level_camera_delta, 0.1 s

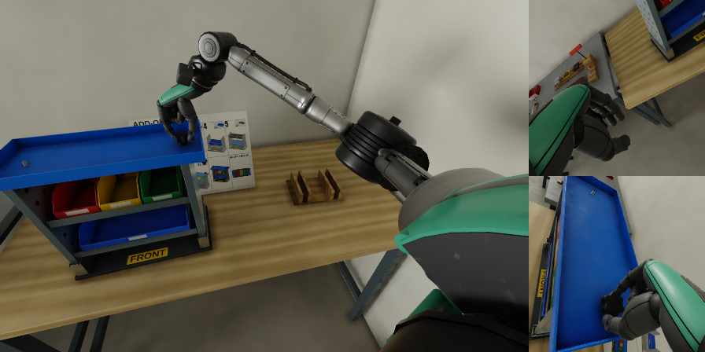R -196 277 494, -5 100 -1, -97 -4 25, 19, tips 15 23 125, 15 69 126, 7 45 69, -10 42 62, -22 41 56. L -579 333 -1, 1 100 -4, 36 -4 -93, 22, tips 15 -28 125, 22 -65 125, 4 -65 125, -13 -65 121, -28 -67 109. Base. Head -34 38. Camera 634, 1 63 77, 100 -1 0

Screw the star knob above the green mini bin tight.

R500500499500500500506t499496500i501504500m500500500l500500500 L500500499500500500499m500500500l500501500 B500500500
